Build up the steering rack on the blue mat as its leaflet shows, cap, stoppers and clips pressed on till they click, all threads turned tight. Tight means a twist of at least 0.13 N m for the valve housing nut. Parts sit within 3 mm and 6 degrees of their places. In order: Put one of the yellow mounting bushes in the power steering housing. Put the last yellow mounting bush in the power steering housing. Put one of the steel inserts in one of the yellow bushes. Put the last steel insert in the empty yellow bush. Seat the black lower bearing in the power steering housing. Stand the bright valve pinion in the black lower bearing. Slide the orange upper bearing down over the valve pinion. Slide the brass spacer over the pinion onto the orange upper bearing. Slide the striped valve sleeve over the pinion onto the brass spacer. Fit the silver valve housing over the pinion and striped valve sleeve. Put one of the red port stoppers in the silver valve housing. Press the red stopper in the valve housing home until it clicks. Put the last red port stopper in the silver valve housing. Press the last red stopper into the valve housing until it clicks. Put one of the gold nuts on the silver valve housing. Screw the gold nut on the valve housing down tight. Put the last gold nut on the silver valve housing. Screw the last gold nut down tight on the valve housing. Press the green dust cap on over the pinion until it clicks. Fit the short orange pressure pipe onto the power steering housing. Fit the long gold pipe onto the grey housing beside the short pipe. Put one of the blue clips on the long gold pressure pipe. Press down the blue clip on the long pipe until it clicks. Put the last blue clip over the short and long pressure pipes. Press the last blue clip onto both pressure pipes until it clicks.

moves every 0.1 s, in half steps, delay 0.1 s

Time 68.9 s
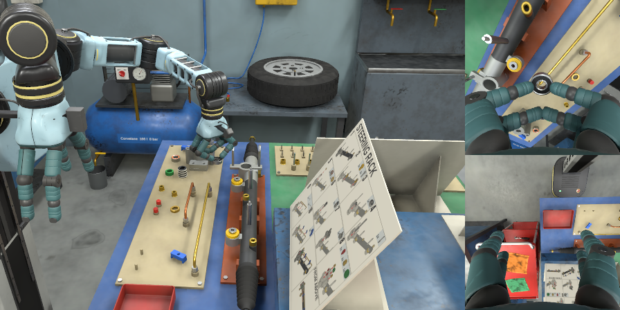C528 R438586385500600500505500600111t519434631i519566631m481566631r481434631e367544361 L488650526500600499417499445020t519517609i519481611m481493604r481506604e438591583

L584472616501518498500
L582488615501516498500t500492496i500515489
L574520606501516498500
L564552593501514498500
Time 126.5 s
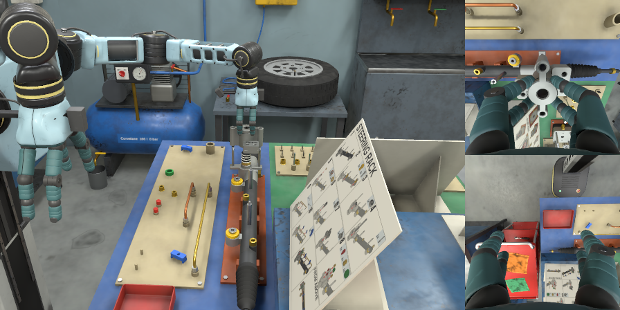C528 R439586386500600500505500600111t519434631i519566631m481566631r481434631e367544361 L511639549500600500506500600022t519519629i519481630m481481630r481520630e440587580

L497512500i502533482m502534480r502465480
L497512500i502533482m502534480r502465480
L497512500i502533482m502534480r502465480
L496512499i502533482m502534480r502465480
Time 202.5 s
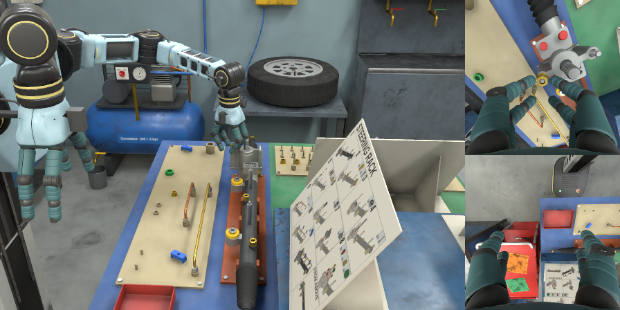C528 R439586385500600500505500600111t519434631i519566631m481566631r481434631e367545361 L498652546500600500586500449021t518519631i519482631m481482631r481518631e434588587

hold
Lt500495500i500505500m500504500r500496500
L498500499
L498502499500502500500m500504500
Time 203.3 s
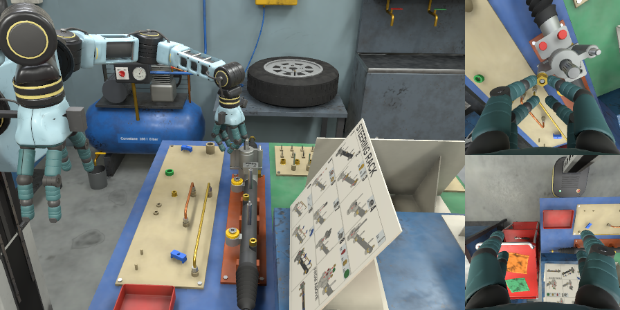C528 R438586386500600500505500600111t519434631i519566631m481566631r481434631e367545361 L498652546500600500583500444013t519514631i519485632m481488631r481512631e434588587

L485500516500616500500t500485493i500525488m500520489r500480489
L487498520500640500500t500484493i500525487m500519489r500481489
L491498524500654500500i500525487m500516491r500484491
L494498526500662500500
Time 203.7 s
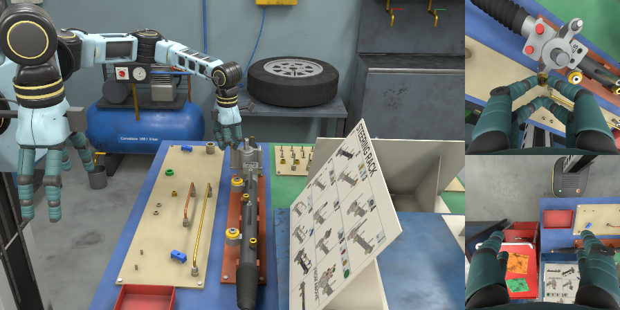C528 R438586386500600500505500600111t519434631i519566631m481566631r481434631e367545361 L496652548500600500535500406009t519513630i519487630m481495628r481505628e432587589

L502498527500664500500e491490508
L507498526500666500500e497490503
L512498523500666500500e500492500
L515498520500658500500e507496495
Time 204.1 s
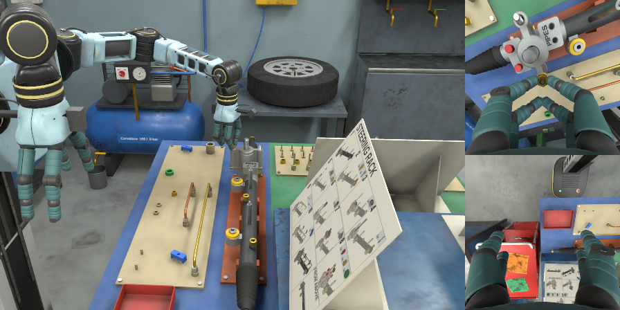C528 R438586386500600500505500600111t519434631i519566631m481566631r481434631e367545361 L497652552500600500450500413009t519513630i519488630m481495628r481505628e431586590

L513498513500616500500
L508498506500568500500
hold
hold
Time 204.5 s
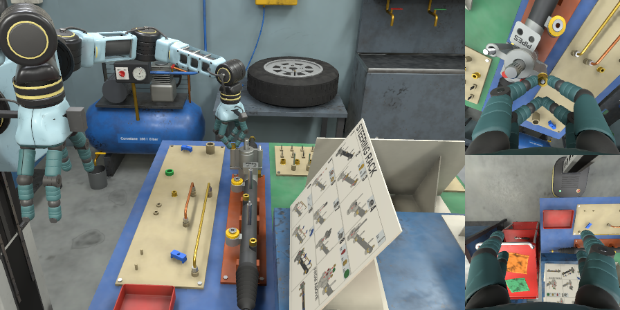C528 R438586385500600500505500600111t519434631i519566631m481566631r481434631e367545361 L499652554499600500410499457009t519513630i519488630m481495628r481505628e432586590

hold
hold
L497496500498492499500t500488495i500519492m500512494r500488494
L496496499498478499500t500496498i500507497m500504498r500496498
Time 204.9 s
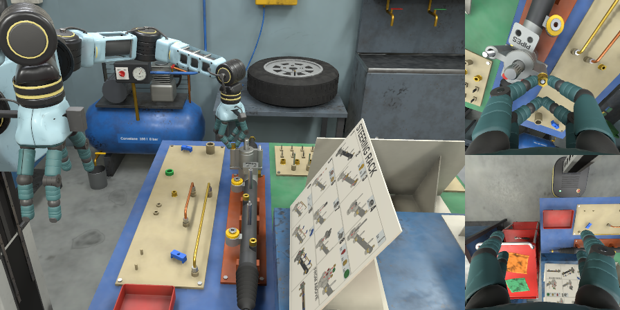C528 R438586386500600500505500600111t519434631i519566631m481566631r481434631e367545361 L499652554500600500409500459009t519513630i519488630m481495628r481505628e432586589

L490496497500448500500t500501500i500499500m500499500r500501500
L486496492500414500500t500503500i500497500m500497500r500503500
L483496486500380500500t500503500i500496500m500497500r500503500
L484498482500356500500
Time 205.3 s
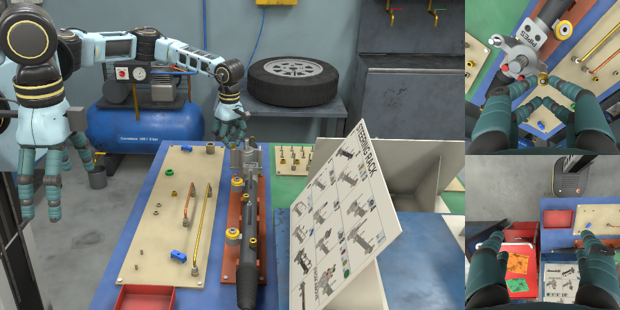C528 R438586386500600500505500600111t519434631i519566631m481566631r481434631e367545361 L498652553500600500425500434015t519516631i519485631m481492628r481508628e431586590

L486500479500344500500m500498500r500502500
L492500475500338500500m500496501r500504501
L497498475500336500500i500499500m500494502r500506502e514500488
L503498474500334500500t500501500i500499500m500493502r500507502
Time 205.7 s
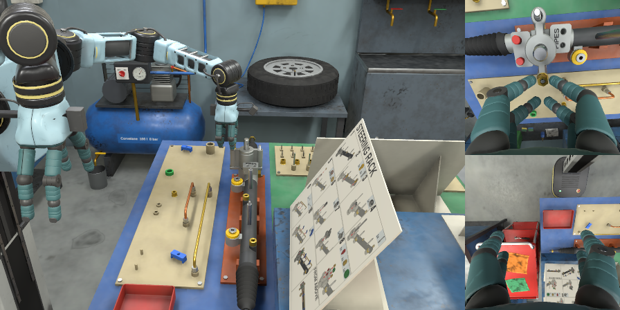C528 R438586386500600500505500600111t519434631i519566631m481566631r481434631e367545361 L496652550500600500498500400018t519517630i519483631m481489628r481511628e431587590

L509498476500334500500m500494502r500506502
L512498479500342500500i500499500
L511500486500382500500m500497501r500503501
hold
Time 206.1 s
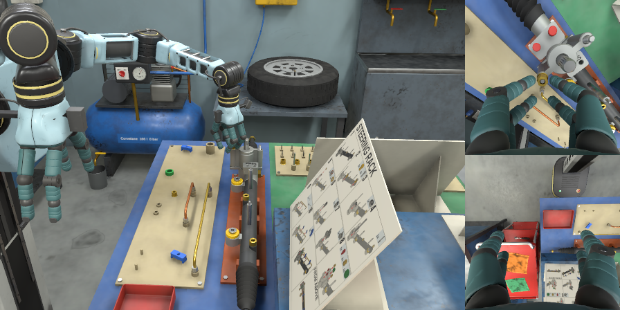C528 R438586385500600500505500600111t519434631i519566631m481566631r481434631e367545361 L498652546500600500575500434020t519518631i519482631m481483630r481517630e433587588

hold
hold
hold
hold
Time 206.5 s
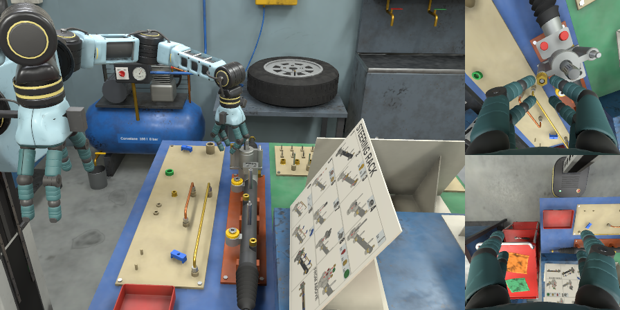C528 R438586386500600500505500600111t519434631i519566631m481566631r481434631e367545361 L499652546500600500587500450021t519518631i519482631m481482631r481518631e434588587

L496500502t500496500i500505500m500504500r500496500
L496500502501502498500
L495500503501510498500m500504500r500495500
L495500503500524500500t500496500i500505500m500504500r500495500
L491500505500552500500t500501500i500499500m500504500r500496500
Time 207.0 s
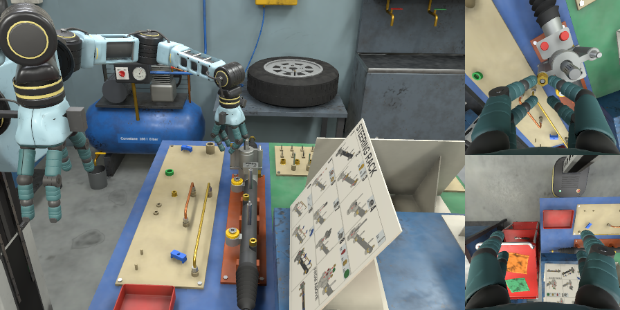C528 R438586386500600500505500600111t519434631i519566631m481566631r481434631e367545361 L498652546500600500586500449014t519515631i519485631m481485631r481515631e434588587

L487500510500582500500t500499500i500504499m500503499r500497499
L485500516500616500500t500492497i500514494m500511495r500489495
L485500522500640500500t500485494i500523489m500519490r500481490
L490498525500656500500t500483492i500525487m500521489r500479488
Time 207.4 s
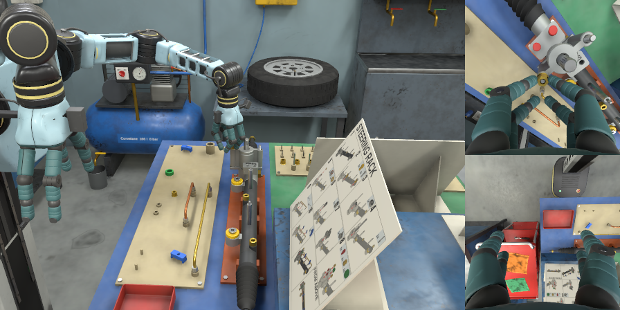C528 R438586385500600500505500600111t519434631i519566631m481566631r481434631e367545361 L497652547500600500562500421012t519515631i519486631m481490630r481510630e433588588

L494498526500662500500t500483492i500525487r500483490
L502498527500666500500e496492505
L506498525500666500500e497490503
L511498524500666500500e504490498
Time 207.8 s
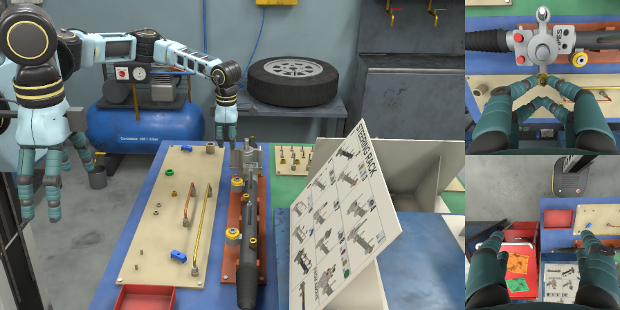C528 R438586385500600500505500600111t519434631i519566631m481566631r481434631e367545361 L496652550500600500493500400010t519513630i519488631m481495628r481505628e431587590

L515498520500658500500
L513498513500618500500
hold
hold
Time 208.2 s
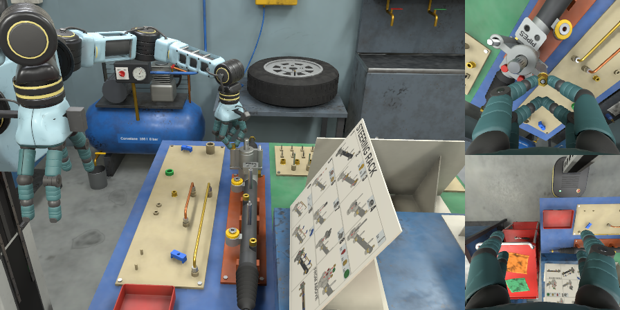C528 R439586385500600500505500600111t519434631i519566631m481566631r481434631e367545361 L498652554500600500415500447010t519513630i519488631m481495628r481505628e431586590

hold
hold
hold
L496496502500492500500t500488495i500519491m500512493r500487493
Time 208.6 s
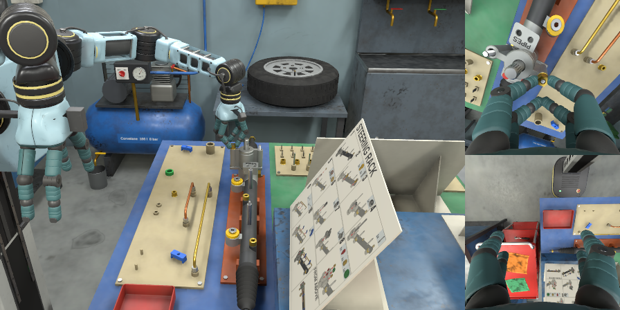C528 R438586386500600500505500600111t519434631i519566631m481566631r481434631e367545361 L499652554500600500409500458010t519513630i519488631m481495628r481505628e432586590

L493494499500478500500t500496499i500507498m500504498r500496498
L490494497500446500500t500501500i500499500m500499500r500501500
L485496493500414500500t500503500i500497500m500497500r500503500
L483498486498380499500t500503500i500496500m500497500r500503500
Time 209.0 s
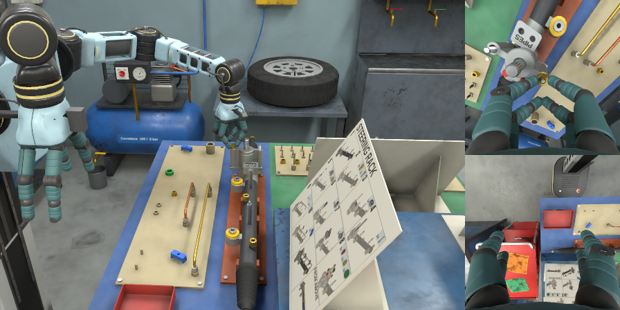C528 R439586385500600500505500600111t519434631i519566631m481566631r481434631e367545361 L498652554500600500414500449012t519514631i519487631m481493628r481506628e431586590

L484498482498358499500
L488500477500344500500t500501500r500502500
L492500475500338500500m500497500r500503500
L498500473500336500500m500498500e510502490
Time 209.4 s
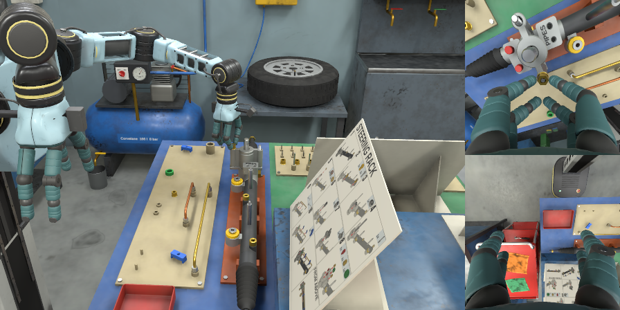C528 R438586386500600500505500600111t519434631i519566631m481566631r481434631e367545361 L496651552501600499456500410018t519517631i519483631m481491628r481509628e431586590

L503498474500334500500i500499500m500495502r500505502e517502485
L509498476500334500500t500501500m500494502r500506502e519502482
L512498479500342500500i500499500m500494502r500506502e521504481
L510498488500384500500
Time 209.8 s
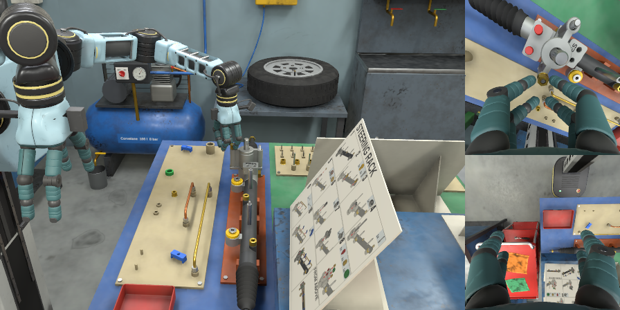C528 R438586386500600500505500600111t519434631i519566631m481566631r481434631e367545361 L497652547500600500551500414019t519517631i519482631m481487629r481513629e432587589

L506500492500432500500m500497501r500503501
hold
hold
hold
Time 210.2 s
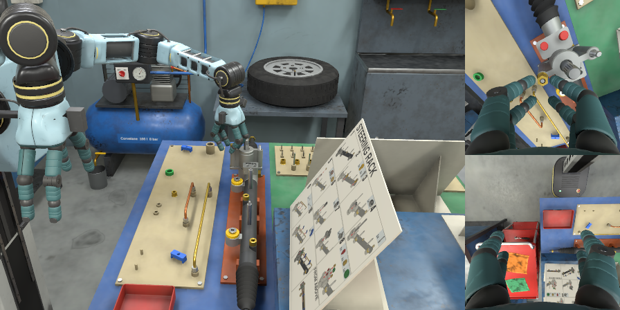C528 R439586385500600500505500600111t519434631i519566631m481566631r481434631e367545361 L498652546500600500586500450020t519518631i519482631m481483630r481517631e434587587

hold
L500500500500492500500t500496501i500505500m500504501r500496501
L500504500500484500500
L500504500500484500500t500496500i500505500m500504500r500495500
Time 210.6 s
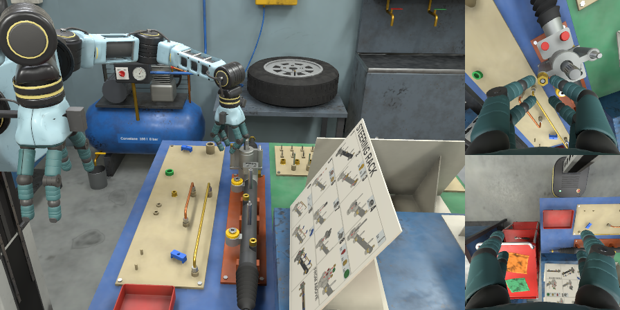C528 R438586386500600500505500600111t519434631i519566631m481566631r481434631e367545361 L498652546500600500587500451019t519518631i519482631m481483631r481517631e434587587

Lt500494500i500505500m500506500r500494500
Lt500499500i500501500m500506500r500494500
L497500500500500497500r500495500
L496500502500510500500m500506500r500494500
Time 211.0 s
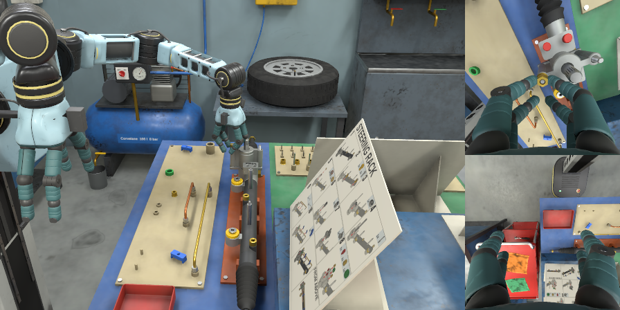C528 R438586385500600500505500600111t519434631i519566631m481566631r481434631e367545361 L499652545500600500591500457012t519514632i519486632m481489631r481511631e435588587

L495500503500520500500m500506500r500494500
L492500504500534500500t500486494i500520491m500517491r500483491
L492500504500544500500t499475486i500536478m500531477r500469477
L491500505500550500500t499467479i500544465m500540463r500460463
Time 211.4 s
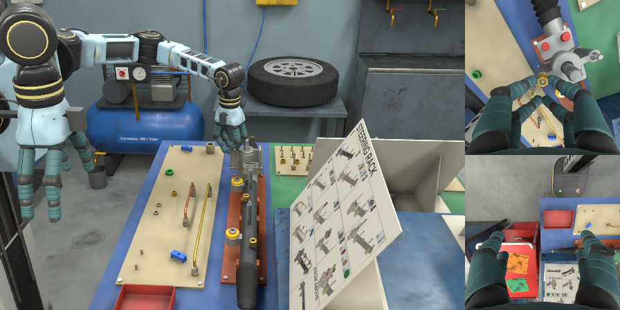C528 R438586386500600500505500600111t519434631i519566631m481566631r481434631e367545361 L498652546500600500587500450011t519514631i519487631m481494632r481506632e434588587

L491498505500552500500t499469480m500539465
L489498507500552500500t500470481r500462465
L491498508498554499500
L491498508498554499500
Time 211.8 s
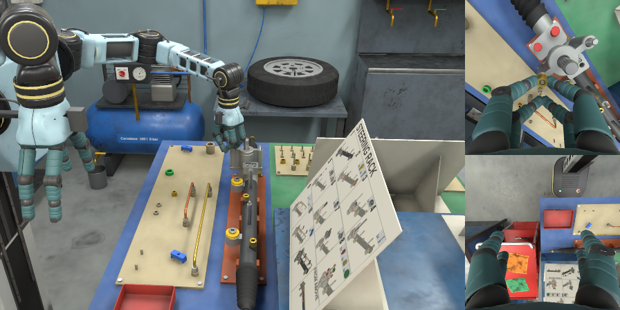C528 R439586386500600500505500600111t519434631i519566631m481566631r481434631e367545361 L497652546500600500570500428008t518512630i519488631m481495630r481504630e433588588

L491498508500554500500
L492498509500554500500
L492498509500554500500
L494498511500554500500
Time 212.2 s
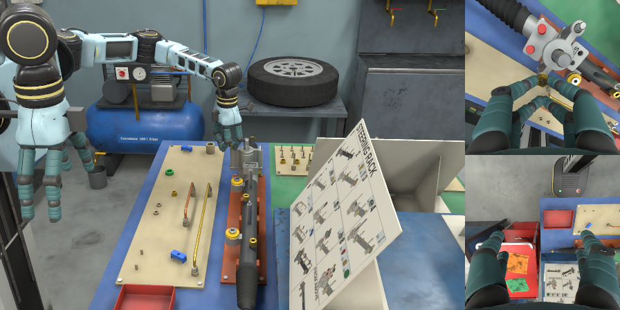C528 R438586386500600500505500600111t519434631i519566631m481566631r481434631e367545361 L497652547500600500549500413008t519512630i519488631m481495630r481504630e432587589

L494498511500554500500
L494498511500554500500
L497498510500554500500
L497498510500554500500
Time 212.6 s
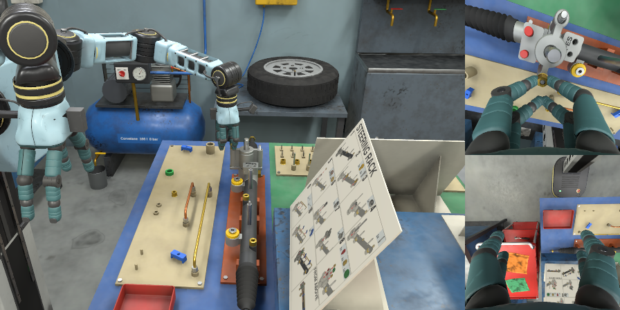C528 R439586385500600500505500600111t519434631i519566631m481566631r481434631e367545361 L496652549500600500518500402008t519512630i519488631m481495630r481504630e431587590

L497498510500554500500
L497498510498554499500
L498498512498554499500
L498498512498554499500
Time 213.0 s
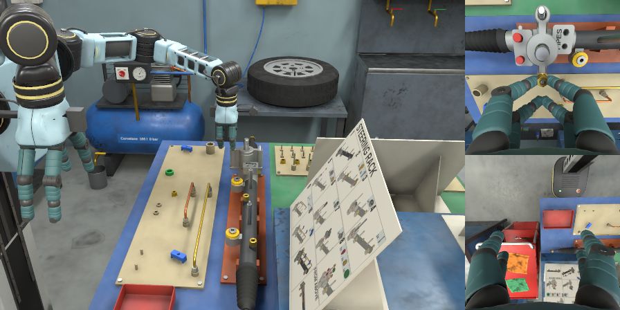C528 R438586385500600500505500600111t519434631i519566631m481566631r481434631e367545361 L496652550500600500489500401008t519512630i519488631m481495630r481504630e431587590

L500498510500554500500
L501498511500556500500
L502498510500552500500
L501498508500540500500
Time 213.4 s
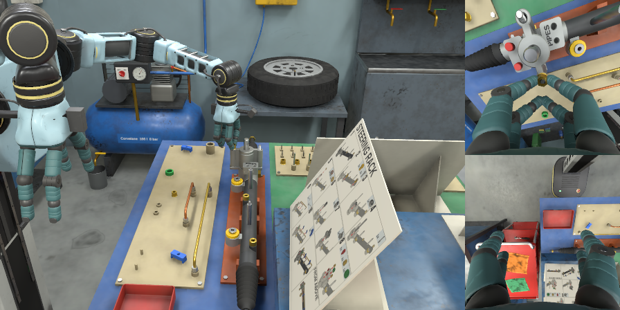C528 R438586385500600500505500600111t519434631i519566631m481566631r481434631e367545361 L496652551500600499465500406008t520512630i519488631m481495630r481504630e431587590

Le504492498
hold
hold
hold
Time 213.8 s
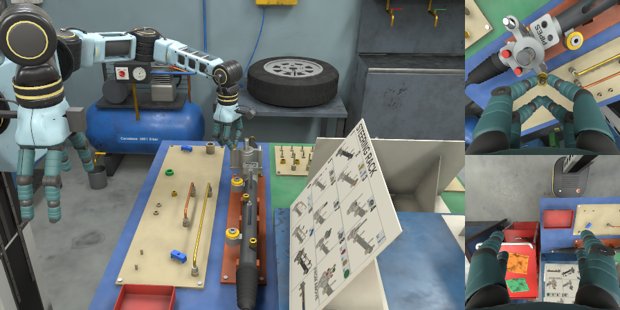C528 R438586385500600500505500600111t519434631i519566631m481566631r481434631e367545361 L497652552500600500447500415008t521512630i519488631m481495630r481504630e431586590

Li500544464
Lt498476487i500536476m500531476r500469476
L499496502t499491497i500514494m500512494r500488494
L497492503t500501500i500499500m500499500r500501500
L497474503498500499500t500503500i500497500m500497500r500503500
L493454499500496500500t500504500i500495500m500495500r500505500
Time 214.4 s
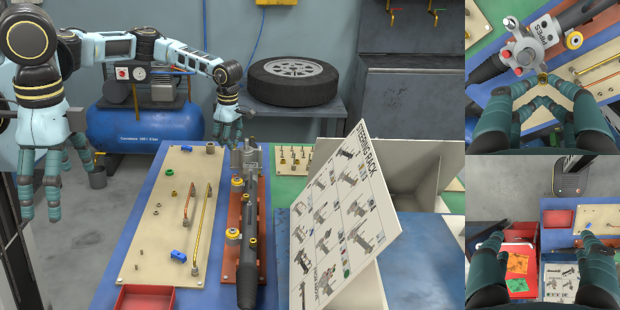C528 R438586385500600500505500600111t519434631i519566631m481566631r481434631e367545361 L497652552500600500446500416011t521514631i519487631m481494630r481506630e431586590

L473450492500480500500t499508499i500491499m500488500r500513500
L451462478500462500500t498507500i500494500m500488501
L424492467499442502500t498503500i500497500
L409522457500426500500m500495500r500505500
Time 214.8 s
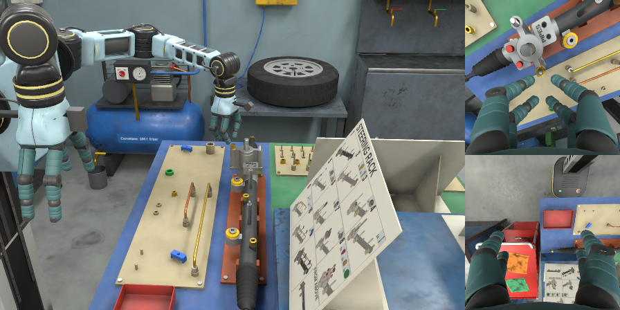C528 R438586386500600500505500600111t519434631i519566631m481566631r481434631e367545361 L494646551500600500453500412026t520521631i519479631m481485631r481515631e429584592

L398546454499418502500
L398562451499416502500
L398572451499416502500
L401578451499418502500
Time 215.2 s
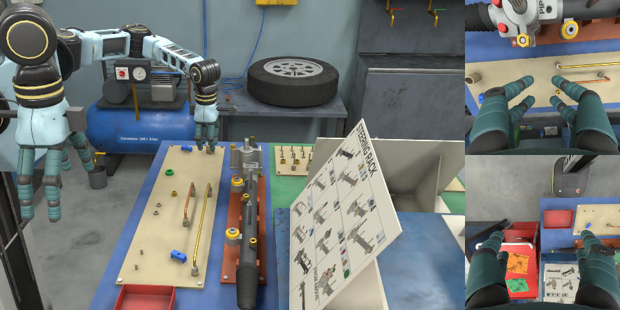C528 R438586386500600500505500600111t519434631i519566631m481566631r481434631e367545361 L480651545501600500492500400026t519521631i519479631m481480631r481520631e423585596

L404580454500418500500
L408582455500420500500
L411584457500422500500
L417584459497428500500
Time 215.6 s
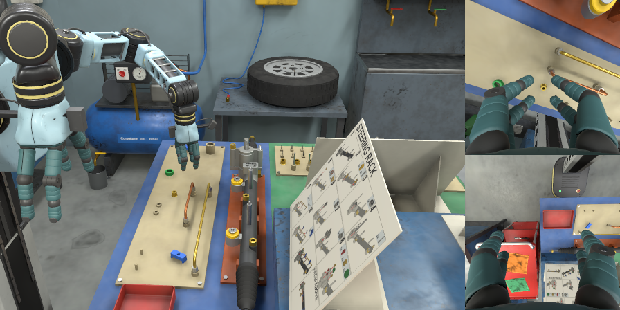C528 R438586386500600500505500600111t519434631i519566631m481566631r481434631e367545361 L465663537501600500536500407026t519521631i519479631m481480631r481520631e420590597

L432576466497440500500e503530490
L449562474497456500500
L468540485500472500500
hold
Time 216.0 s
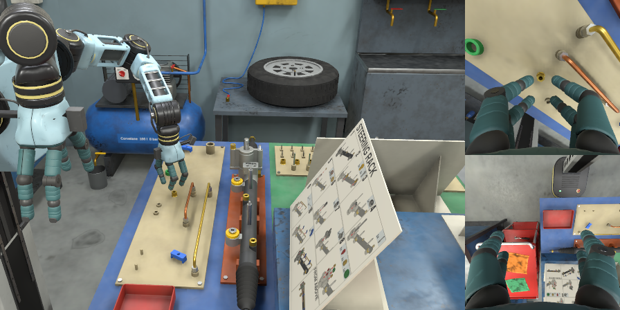C528 R438586386500600500505500600111t519434631i519566631m481566631r481434631e367544361 L454676532501600500565500424026t519521631i519479631m481480631r481520631e421595595

hold
hold
hold
hold
L498514499500494500500
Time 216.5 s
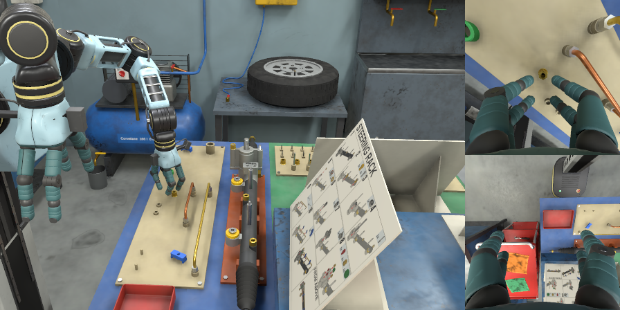C528 R438586385500600500505500600111t519434631i519566631m481566631r481434631e367544361 L452678531500600500570500429026t519521631i519479631m481480631r481520631e421596595

L500526497500490500500
L498534499
L498532499
L497524500
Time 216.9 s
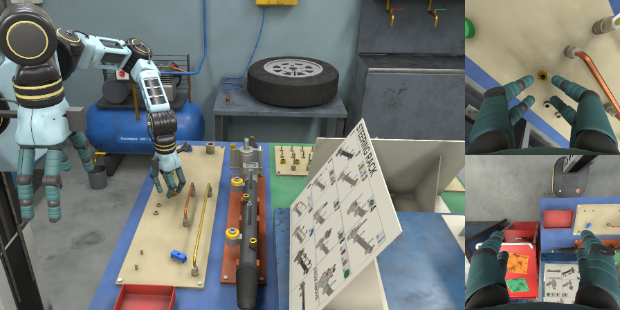C528 R438586385500600500505500600111t519434631i519566631m481566631r481434631e367544361 L452681530500600500572500431026t519521631i519479631m481480631r481520631e422597594

hold
hold
hold
hold
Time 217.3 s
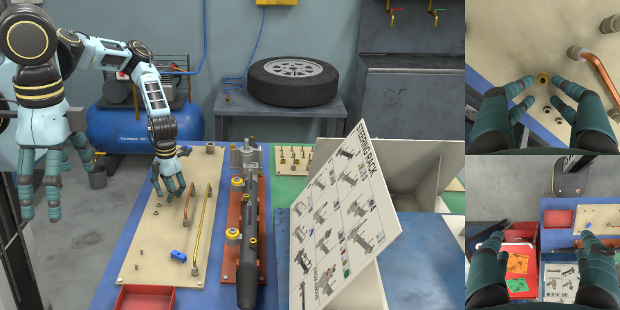C528 R438586385500600500505500600111t519434631i519566631m481566631r481434631e367544361 L452684530500600500573500432026t519521631i519479631m481480631r481520631e422599593

L499500502t500496500i500505500m500505500r500496500
hold
Lt500496500i500505500r500496500
Lt500496500i500505500m500505500r500496500
Lt500496500i500505500m500504500r500496500
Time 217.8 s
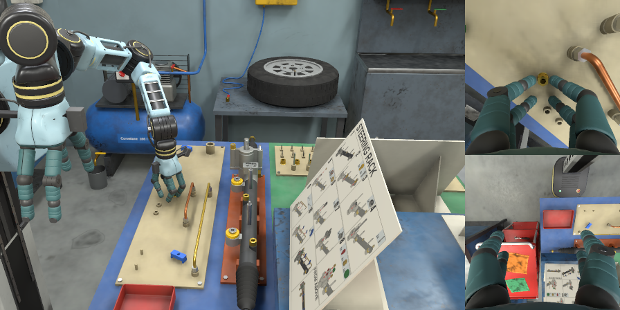C528 R438586385500600500505500600111t519434631i519566631m481566631r481434631e367544361 L452685530500600500573500432018t519517631i519483631m481484631r481517631e422599593

Lt500496500i500505500m500504500r500496500
Lt500501500i500501500m500504500r500496500
Lt500498499i500505498m500503499r500497499
Lt500491497i500515494m500512495r500488495
Lt500484493i500523488m500520489r500481490
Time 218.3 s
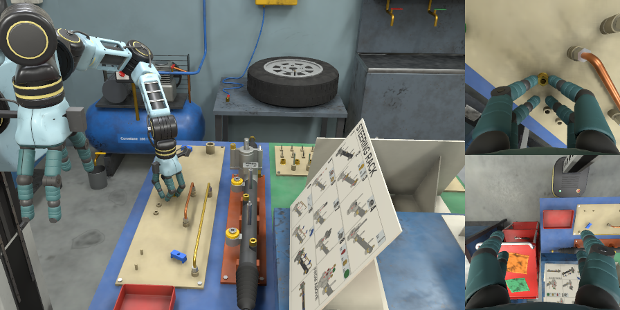C528 R438586385500600500505500600111t519434631i519566631m481566631r481434631e367544361 L452685530500600500573500432013t519515631i519486632m481489631r481512631e422599593

Lt500483492i500525487m500521488r500480489
L500494500t500483492i500526486r500483490
L500474500500496500500r500483491
L504448501500492500500
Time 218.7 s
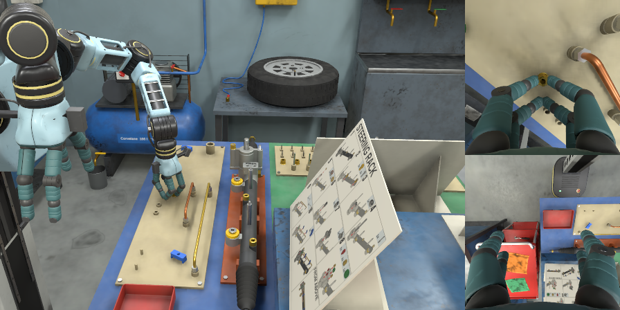C528 R438586385500600500505500600111t519434631i519566631m481566631r481434631e367544361 L452685530500600500573500432009t519513630i519488631m481495628r481506628e422599593

L516422503500478500500
L529404503500464500500
L543402504500448500500
L553406504499436502500
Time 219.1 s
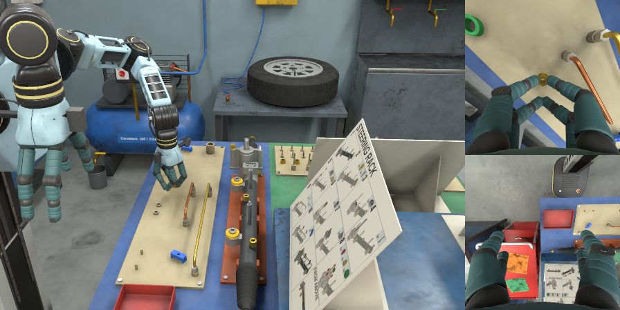C528 R438586386500600500505500600111t519434631i519566631m481566631r481434631e367544361 L455675531501600500579500439009t519513630i519488631m481495628r481506628e421595595

L559416506499426502500
L563426507500422500500
L567434510500418500500e524482489
L570442512500416500500e526484487
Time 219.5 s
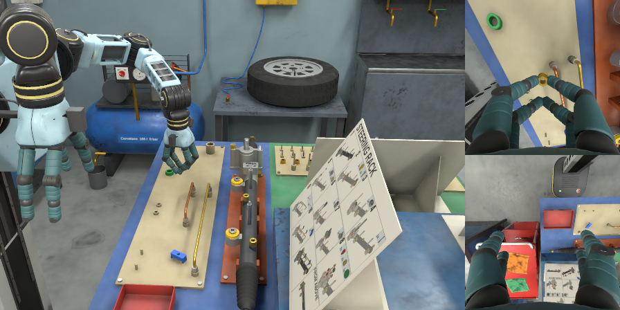C528 R438586385500600500505500600111t519434631i519566631m481566631r481434631e367544361 L463661531500600500596500471009t519513630i519488631m481495628r481506628e423592595

L571446514500414500500e528484484
L571450516500414500500
L571454516500414500500
L570460518500414500500
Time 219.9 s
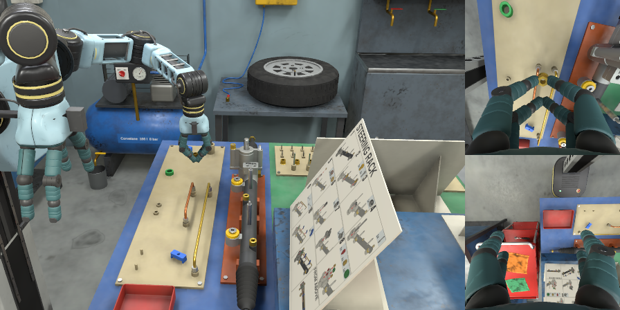C528 R438586385500600500505500600111t519434631i519566631m481566631r481434631e367544361 L475652533500600500599500517009t519513630i519488631m481495628r481506628e427589593

L571462521501412498500
L569466522501412498500
L570468525501410498500
L570470525501410498500
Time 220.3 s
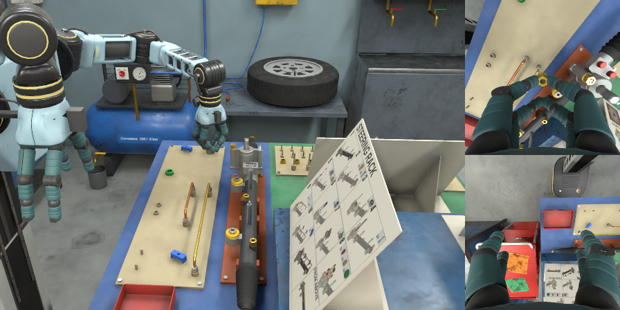C528 R438586386500600500505500600111t519434631i519566631m481566631r481434631e367544361 L486646536499600500580500560009t519513630i519488631m481495628r481506628e431589590

L568472527501410498500
L566476527501410498500
L564478529501410498500
L563480530500410497500
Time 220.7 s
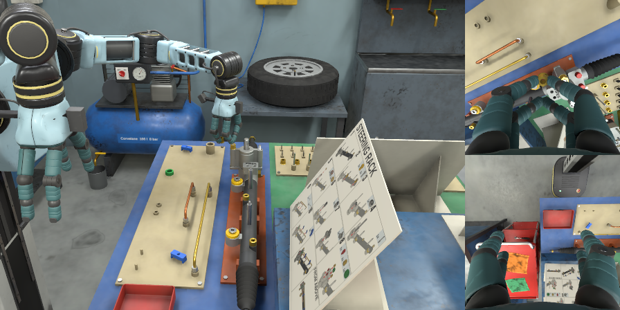C528 R438586386500600500505500600111t519434631i519566631m481566631r481434631e367544361 L497642540499600500543500590009t519513630i519488631m481495628r481506628e436588585

L561484529500410497500
L559488529501410498500
L559492529501410498500
L556494529501410498500
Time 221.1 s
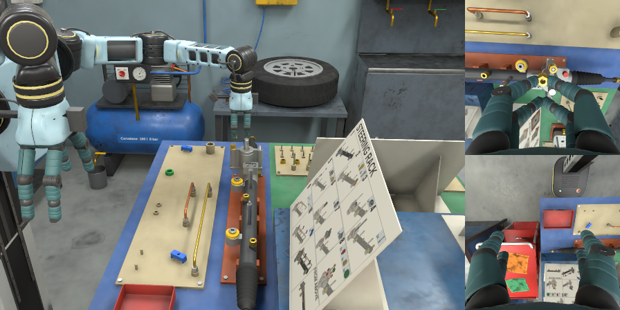C528 R438586386500600500505500600111t519434631i519566631m481566631r481434631e367544361 L507640545499600500495500600009t519513630i519488631m481495628r481506628e440588581

L554498528501410498500
L553504527501410498500
L551516526501410498500
L547526525501416498500
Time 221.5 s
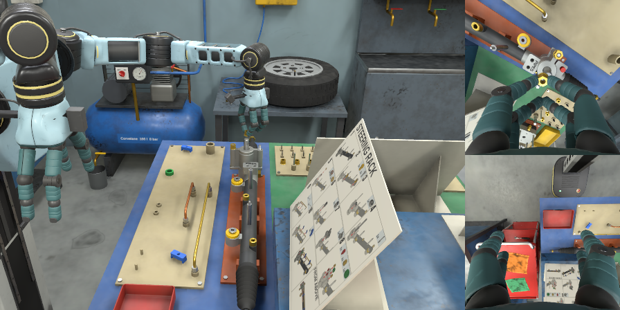C528 R438586386500600500505500600111t519434631i519566631m481566631r481434631e367544361 L516639549499600500448499586009t519513630i519488631m481495628r481506628e445587574

L535538520501432498500
L524542514501452498500
L511534509
hold
